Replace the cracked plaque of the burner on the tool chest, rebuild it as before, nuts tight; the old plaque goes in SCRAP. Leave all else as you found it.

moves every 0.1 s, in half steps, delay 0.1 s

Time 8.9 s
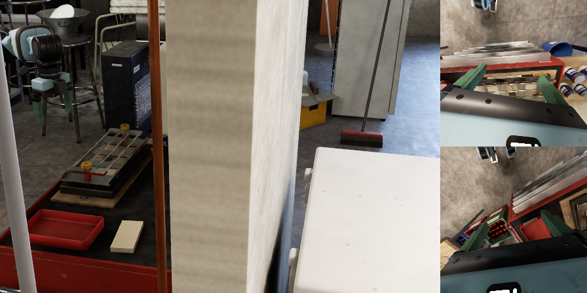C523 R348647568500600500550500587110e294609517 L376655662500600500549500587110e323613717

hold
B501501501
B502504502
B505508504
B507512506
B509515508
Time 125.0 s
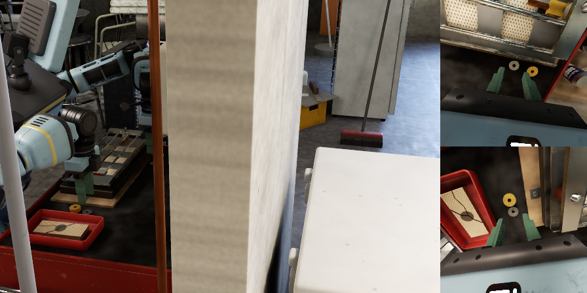C523 R412684588500600500522500598039e366641528 L449684666500600500523500597039e430628741

hold
hold
R499516502 L501514503502498501500
R499532502 L501530503
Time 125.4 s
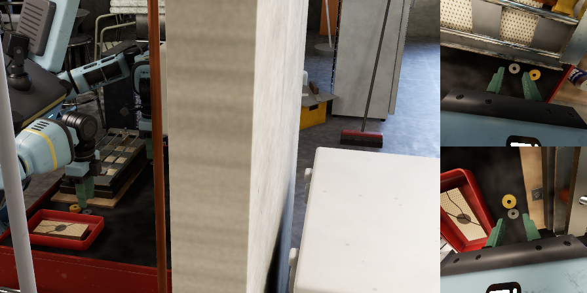C523 R412687588500600500522500598039e366643527 L449687666500600500522500597039e431629741

R500536500 L502536501e503512502
R500530500 L502532501e502506501
R498520499 L500518500e502506501
Le502506501
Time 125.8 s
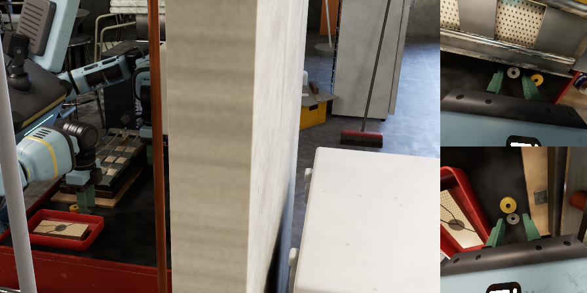C523 R412694588500600500522500598039e366645527 L449694666500600501522499598039e431631741

R500500500
R500498500500500500484 L500500500500500500484
hold
R500500500
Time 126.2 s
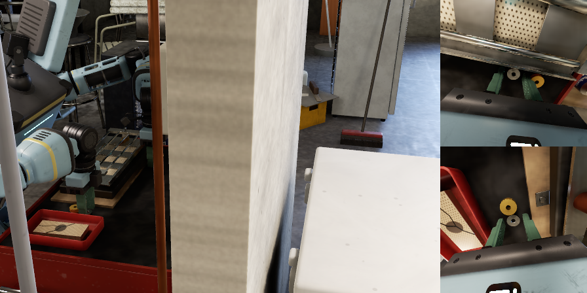C523 R412694588500600500522500598033e366646527 L449694666500600501522499598033e432632741

hold
R500496500 L500496500
R500472500e499482502 L500474500e499498502
R500442500e500468504 L500448500e491474503
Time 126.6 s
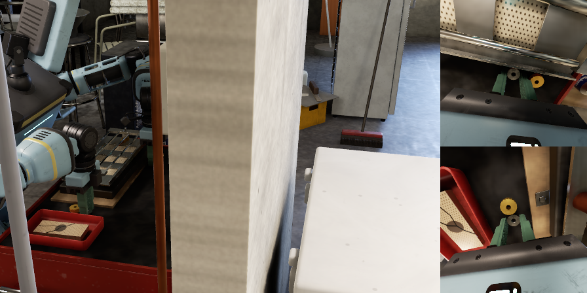C523 R412692588500600500522500598026e366644527 L449692666500600501522499598026e431632741

R499414502e502460508 L500424500e486458500
R498400506e506454513 L496408502500500500500e484456499
R495406530 L482408512e481460511
R490426560 L465422528e477466528
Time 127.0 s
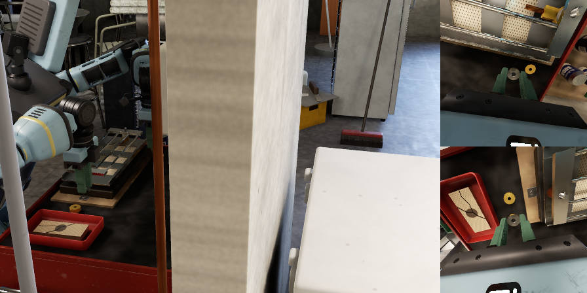C523 R412674589500600500522500598026e366637529 L448676666500600500522500598026e429625741

R487456587 L443448544e474476548
R486484598 L426472555e470484561
R488512578 L420490560e469492566
R494526546 L423500557e471500563
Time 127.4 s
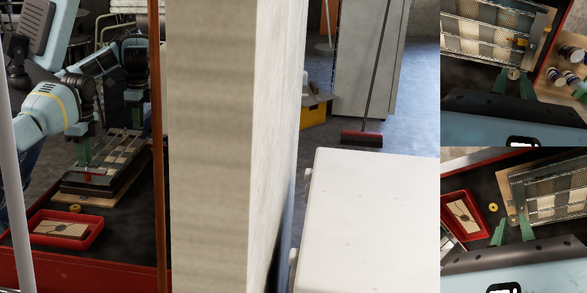C523 R409667608500600500522500598026e376628538 L435666676500600500522500598026e423619751

R497520519 L443514540e481506545
L467526522
L486520510
hold
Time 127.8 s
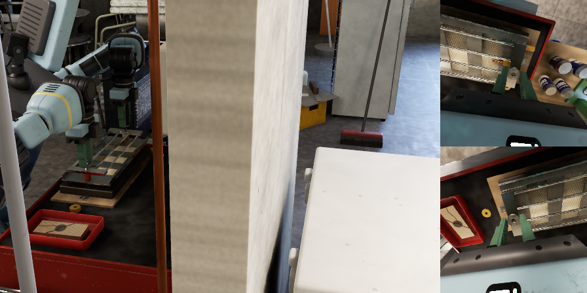C523 R408670612500600500522500598026e379628542 L424669684500600500522500598026e419620761

L500502500
R500500500
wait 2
R500502500 L500502500
R500508500 L500508500
R500514500 L500514500
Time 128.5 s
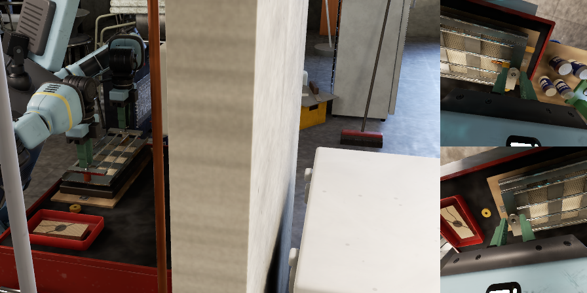C523 R409670612500600500522500598026e380628542 L424670684499600500522500598026e419620761

R500514500 L500518500
R500514500 L500516500
L500508500
L500502500
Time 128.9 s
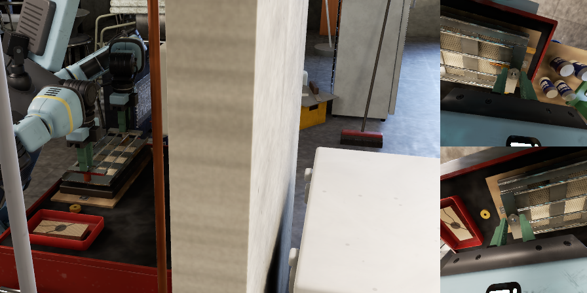C523 R409673612500600500522500598026e380629541 L424673684499600500522500598026e420622761

hold
hold
R500500500500500500512 L500502500501500498512
hold
L500500500500500500500
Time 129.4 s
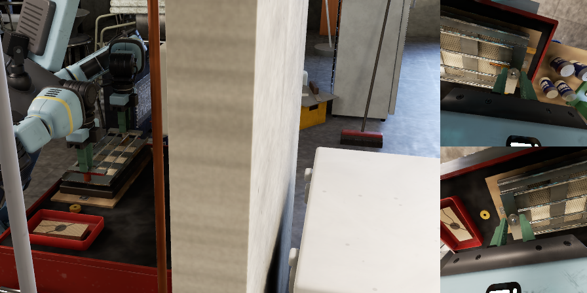C523 R408673612500600500522500598037e380629541 L424673684500600501522499598037e420622761

L500500500
R500492500 L500490500
R500476500 L500474500
R498468484 L518466495
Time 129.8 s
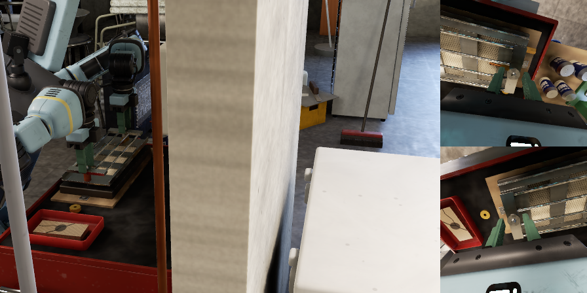C523 R409672612500600500522500598038e380628541 L424672684500600500522500598038e419621761

R492470457 L548470488
R487482432 L574480481e513496473
R484494418 L592492476e517500466
R483516423 L592512476e522510462
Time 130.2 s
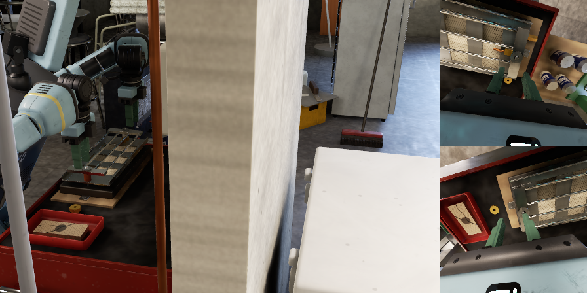C523 R407667603500600500522500598038e374629536 L434666682500600500522500598038e421620758

R487546439 L582536479e525524469
R493566462 L561558487e522530481
R498572484 L529574495e515530495
R499564497 L507574500
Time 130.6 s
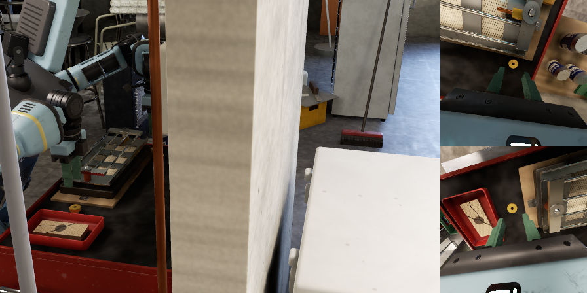C523 R404675590500600500522500598038e363637527 L451673678499600501522499598038e426624751

R500550500 L500560500498500499500
R500532500 L498538499
R500514500 L498518499
L499504502
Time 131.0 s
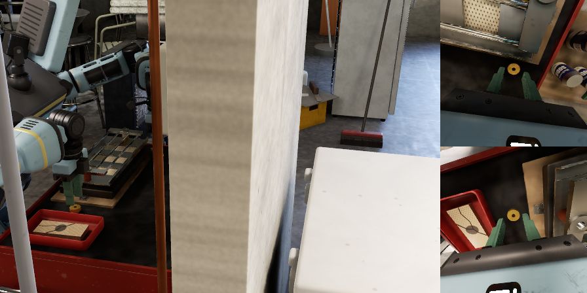C523 R404687590500600500522500598038e362642526 L452686677500600500522500598038e428630751

hold
hold
R500514500e498500499 L501512498
R500526500e498504499 L501526498
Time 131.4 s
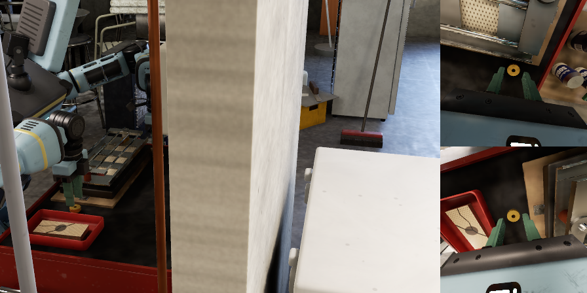C523 R404687590500600500522500598038e362642526 L452687678500600500522500598038e428631752

R500530500 L500532500
R500526500500500500477 L499528502500500500477
R499516502 L500514500
R499506502
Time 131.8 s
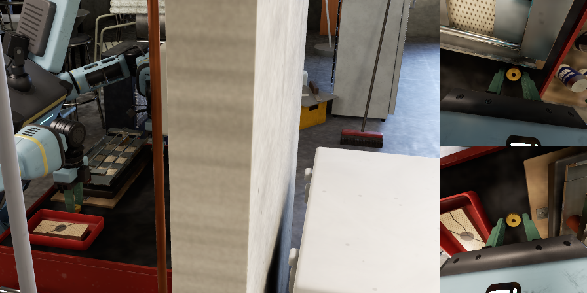C523 R404693590500600500522500598036e362644525 L452693678500600500522500598028e429633752

hold
R500498500 L500500500
R500478500 L500480500
R500452500 L500454500e494478498
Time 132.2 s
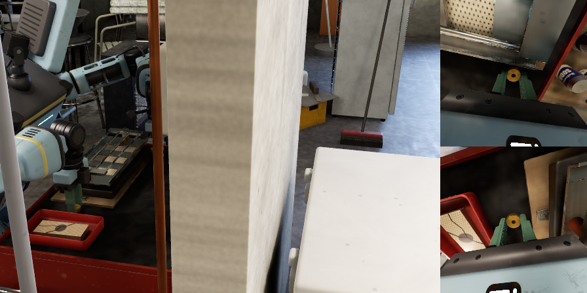C523 R404693590500600500522500598028e362644525 L452692678500600500522500598026e429633752

R500428500 L500426500500502500500e490462493
R501412503500496500500 L497412501500498500500e487458494
R503408514500482500500 L486408503500480500500e483458501
R505418529500462500500 L471418508502460501500e478454505
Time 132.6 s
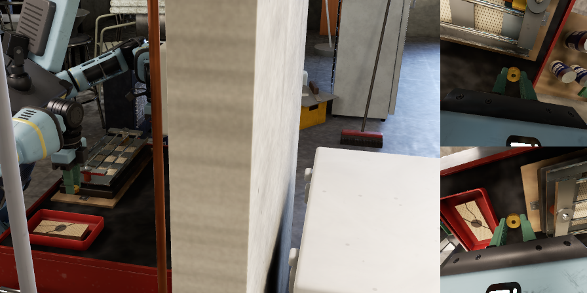C523 R404676590500600500519500598028e363638527 L451676678500600500519500598026e426627751

R511444550499438502500 L454442513502438501500
R514470566499420502500 L441470517502420501500
R515490572500412500500e561488549 L437490516499412502500
R515500569501416498500 L435496515499410502500
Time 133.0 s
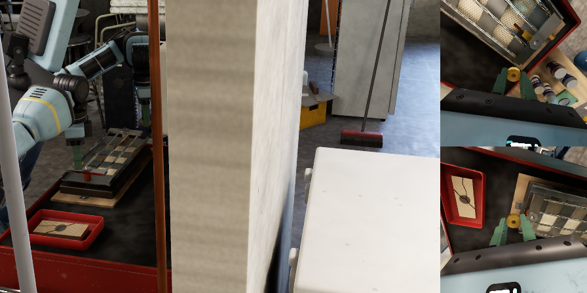C523 R407665602499600500469500595028e373632534 L441665680500600501469500595026e421618754

R511512550501438498500 L435498515502410501500e485498526
R507520530500462500500 L440502516502414501500e495512523
R503516514500482500500 L456514512501436503500e496512517
L472520506499462502500
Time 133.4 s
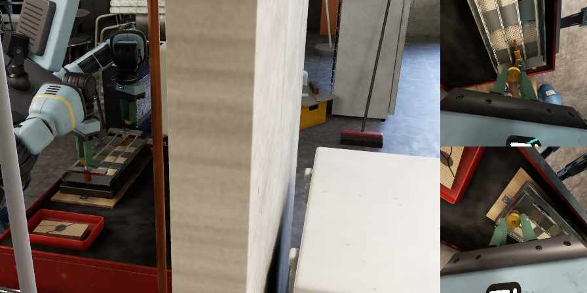C523 R409668612499600500434500575028e382632542 L427665684500600500418500558026e418617760

L487514501500482500500
L497504501
hold
hold
R500502500 L500502500
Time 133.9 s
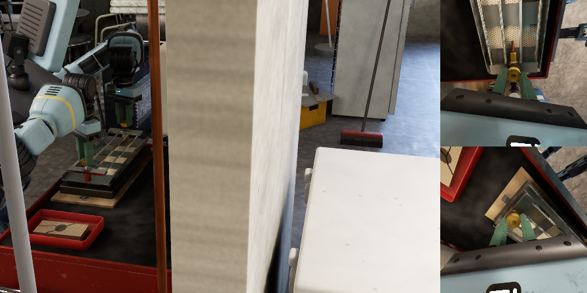C523 R409668612500600500433500575028e382633542 L425668684500600500412500547026e417618762

R500504500 L498504499
R500508500 L498508499
R500508500500508500500 L500510500500508500500
R500506500500548500500 L500508500500548500500
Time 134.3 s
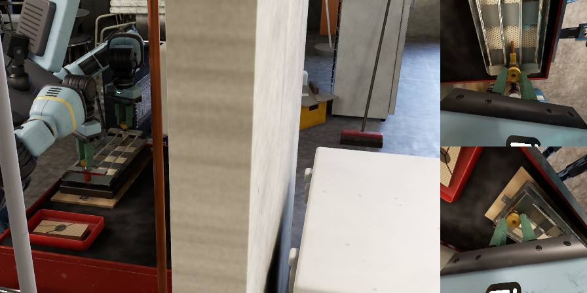C523 R409670612500600500434500575028e382633542 L425669684500600500412500548026e417618761

R497502501500592500500e489480498 L502504501500594500500
R497502501502614501500 L502504501498614499500e513524499
R497502501502618501500 L502504501498618499500
R497502501502618501500e486472500 L502504501498620499500
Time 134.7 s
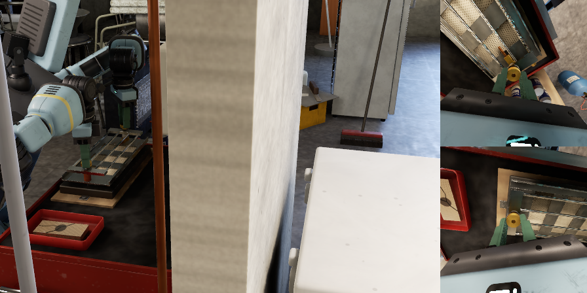C523 R409670611501600500507500600028e380629542 L424670684499600500472499596026e420623761

R497502501502620501500 L502504501498620499500
R498502503502618501500 L502504501498618499500e510522499
R498502503502618501500 L502504501498620499500
R498502503502618501500e486472503 L502504501498620499500
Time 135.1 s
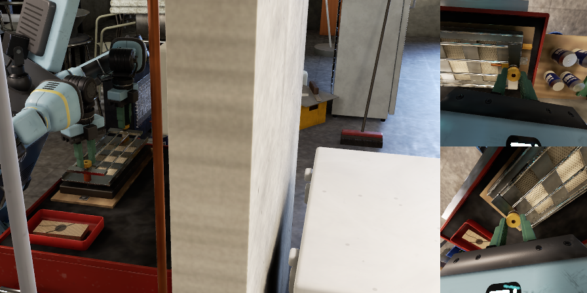C523 R409670611500600500575500566028e378624542 L424670684500600501548499588026e422627761

R498502503502618501500 L502504501498620499500
R498502503502618501500e482470505 L502504501497618501500e511522502
R498502503502618501500 L502504501497618501500
R500502504502620501500e483468508 L502504501498620499500
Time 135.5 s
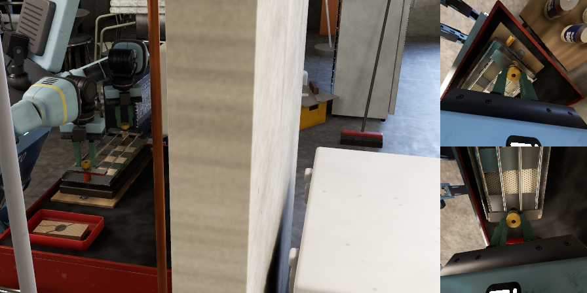C523 R409670611500600500596500472028e374617543 L424670684500600500600500507026e425633760

R500502504500618500500 L503504502498620499500
R500502504500618500500 L503504502498620499500e508526498
R501502503502620501500 L503504502498620499500
R501502503500618500500e482468512 L503504502498618499500
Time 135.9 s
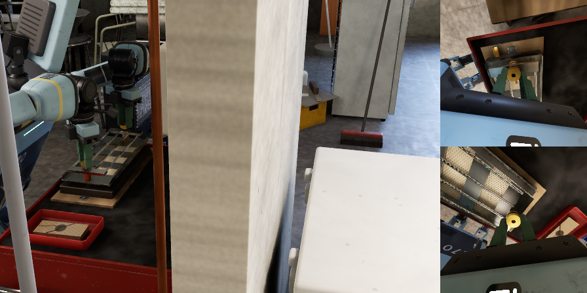C523 R409670611500600500549500413028e371612545 L424670684500600500576500435026e427637759

R501502503500618500500 L502504504498618499500
R501502503500618500500e480464516 L502502504498620499500e506520494
R501500503500618500500 L502500504498620499500
R501500503500618500500 L502500504498620499500
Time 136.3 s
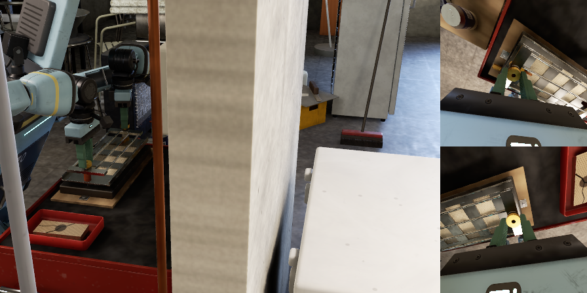C523 R409670611500600500453500412028e366603549 L424670684499600500486500401026e429643756

R499498502500618500500e488482511 L502498504498620499500e507522493
R499498502500618500500e495494504 L502498504498618499500
R500496500500610500500e498500499 L502496504498610499500
R499496502500568500500 L502496504498570499500
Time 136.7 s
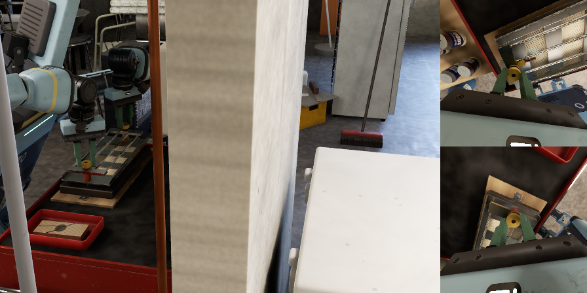C523 R409670612500600500405500470028e365600550 L424670684499600501421500439026e430647754

R499496502500524500500 L504496505498526499500
hold
hold
R499500502500500500500 L499500502500500500500
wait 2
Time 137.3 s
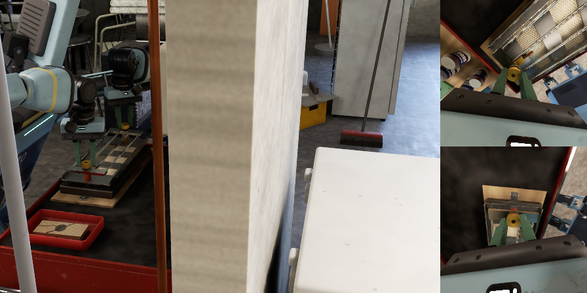C523 R409670612500600500400500490028e365600550 L424670684500600500410500457026e431649753

hold
R500500500500500500500
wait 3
R500500500500500500510 L500500500500500500510
R500500500500500500507 L500500500500500500509
hold
hold
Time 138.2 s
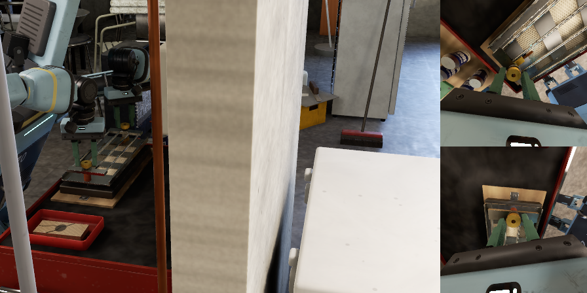C523 R409670612500600500400500490035e365600550 L424670684500600500410500457035e431649753

hold
R499498502500468500500e519532481 L501498503500468500500e493482510
R499496502500420500500 L502498504500420500500
R501498498500392500500 L502498501500392500500e490472515
R501500498500384500500 L500500500502384501500
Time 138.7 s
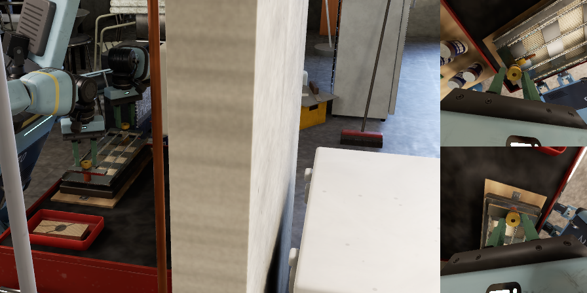C523 R409669612500600500407500463035e368606547 L424670684500600500426500433035e430646755

R500500500500382500500 L500500500502382501500
R500502500500382500500 L500500500500382500500e490474512
R500502500500382500500 L500500500500384500500
R500500500500382500500 L500500500502382501500
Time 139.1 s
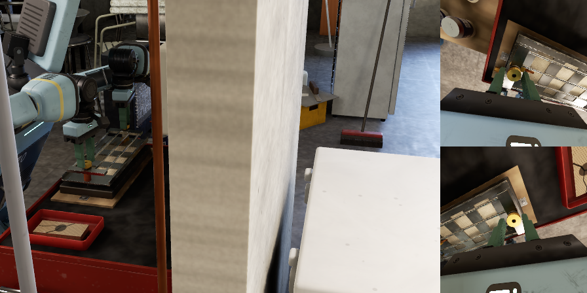C523 R409670612500600500470500405035e372614544 L425670684500600500504500400035e428641757

R500502500500382500500e514528493 L501502498502382501500e491478506
R501502498500382500500 L501500498500382500500
R500500500500382500500 L498500499500382500500
R500500500500384500500e512526496 L498502499502382501500e490476508
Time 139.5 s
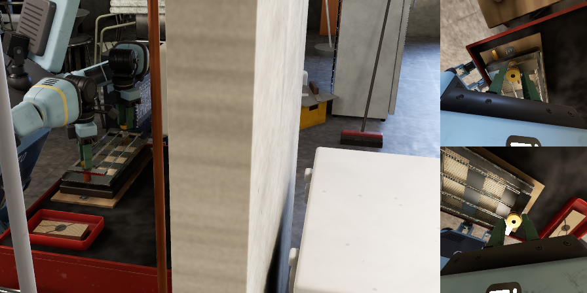C523 R409670611500600500556500417035e376620542 L425670684500600500580500440035e426636759

R500502500500384500500 L500502500502382501500
R500502500500382500500 L500500500500382500500
R500500500500382500500e511524498 L498500499500384500500e489478510
R500500500500382500500 L500500500499384502500
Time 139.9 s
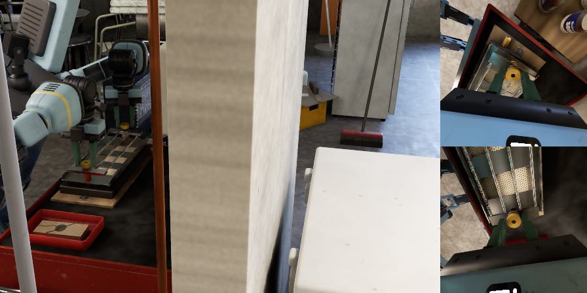C523 R409670611500600500600500490035e379627542 L425670684500600500597500525035e424631760

R500500500500382500500 L500500500500382500500
R500502500500382500500e512526500 L500502500502382501500e489476502
R501502498500382500500 L499502497501382503500
R500502500498382499500e511522502 L499500497499382502500e486474503
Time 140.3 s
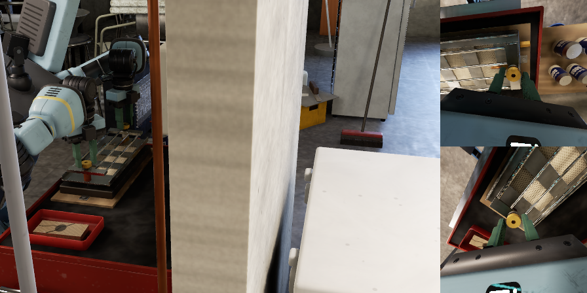C523 R409670612500600500570500571035e382633542 L425670684500600500542500591035e422626761

R500502500498382499500 L500500500502382501500
R500500500500384500500 L499500502502384501500
R500500500500382500500e511524502 L498502499502382501500e486474500
R500502500500384500480 L501500498500384500480
